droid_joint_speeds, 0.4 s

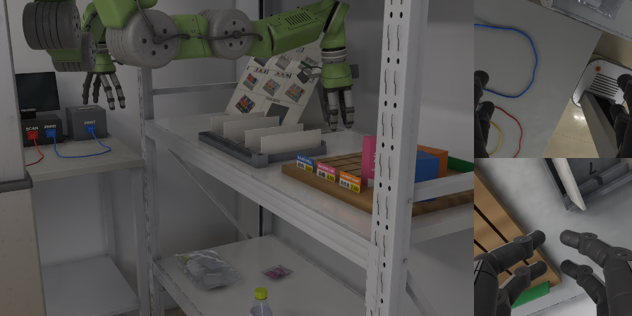R joints -9 21 58 23 37 -113 -16, 653 -106 88, 16 1 -99, 45 89 8, 14, tips 19 -15 147, 18 15 146, -18 16 147, -18 -15 146. L joints 65 -34 89 56 58 -144 101, 238 525 81, 0 0 -100, 31 -95 0, 126, tips 18 74 147, 18 -74 147, -18 -74 147, -18 74 147. Torso joints 820. Base. Camera -166 -1137 359, 45 85 -27, 89 -46 -1

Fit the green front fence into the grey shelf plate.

[0.13, 0.18, -0.16, -0.08, -0.12, 0.25, 0.42, 0.89, 0.000, 0.000, 0.000, 0.000, 0.000, 0.000, 0.000, 0.000, 0.000, 0.000, 0.000, 0.000, 0.00, 0.00, 0.00, 0.00, 0.00, 0.00, 0.00, 0.00, 0.000, 0.000, 0.000, 0.000, 0.000, 0.000, 0.000, 0.000, 0.000, 0.000, 0.000, 0.000, 0.000, 0.000, 0.000, 0.000]
